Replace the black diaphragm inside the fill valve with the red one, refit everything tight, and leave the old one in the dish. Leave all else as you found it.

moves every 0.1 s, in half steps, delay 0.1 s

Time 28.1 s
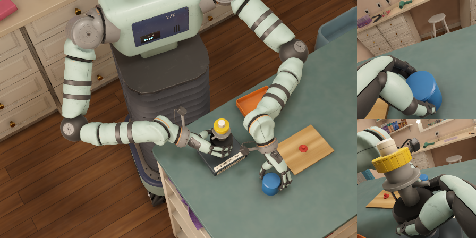C558 R512869459579542545550500413063t513503604i517577605m503579605e394863472 L549883428480594471416499554053t512495604i517428605m503429605e571841521

Lt501511500i500486500m501486500
Lt500507500i500491500m501491500
Rt503552484 Lt500502501i500498500m501497500
L499494502t500499500i500503500m500502500
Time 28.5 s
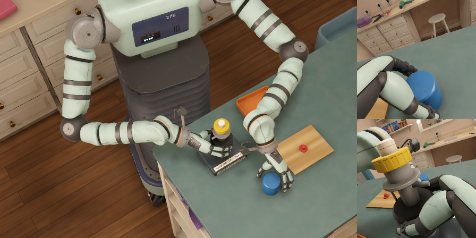C558 R512869459579542545550500413063t513503604i517577605m503579605e394863472 L549883428480594471416499554077t513505604i517414605m503416605e571841521

L499478502i500503500m500502500
L497458501t500499500
L496436505498506506500
L493424510495512511500t500496500i500502500m500503500e525466513
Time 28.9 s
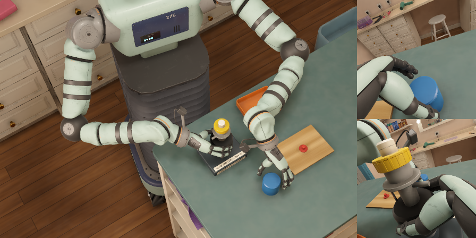C558 R512869459579542545550500413063t513503604i517577605m503579605e394863472 L549877428480593471416499554073t513503604i517418606m503418605e571839521

L489434515493520517500t500494500i500504500m500505500
L486450518491526520500m500505500
L485458520490526522500t500495500i500504500m500505500
L485460520490526524500i500504500m500504500
